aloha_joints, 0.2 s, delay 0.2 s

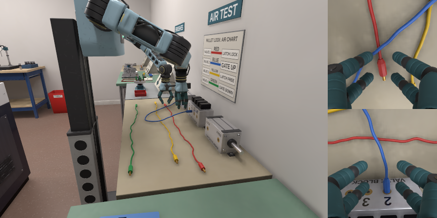R joints 63 11 -95 82 63 -76 -11, 421 15 96, 3 0 -100, 5 100 0, 41, tips 19 -29 131, 19 28 131, -19 29 131, -19 -29 131. L joints 66 57 -110 103 64 -55 52, 379 266 44, 0 0 -100, -100 8 0, 27, tips 19 22 131, 19 -21 131, -19 -22 131, -19 22 131. Torso joints 919. Base. Camera 155 -936 418, 16 93 -33, 98 -17 0
[1.155, 1.003, -1.927, 1.804, 1.119, -0.964, 0.905, 0.24, 0.019, 0.022, 0.131, 0.019, -0.021, 0.131, -0.019, -0.022, 0.131, -0.019, 0.022, 0.131, 1.094, 0.201, -1.660, 1.438, 1.092, -1.333, -0.199, 0.37, 0.019, -0.029, 0.131, 0.019, 0.028, 0.131, -0.019, 0.029, 0.131, -0.019, -0.029, 0.131, 0.919, 0.000, 0.000, 0.000]

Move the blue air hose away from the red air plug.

[1.182, 1.000, -1.928, 1.808, 1.145, -0.979, 0.743, 0.24, 0.019, 0.022, 0.131, 0.019, -0.021, 0.131, -0.019, -0.021, 0.131, -0.019, 0.022, 0.131, 1.050, 0.525, -1.625, 1.768, 1.041, -1.362, 0.134, 0.37, 0.019, -0.029, 0.131, 0.019, 0.028, 0.131, -0.019, 0.028, 0.131, -0.019, -0.029, 0.130, 0.919, 0.000, 0.000, 0.000]
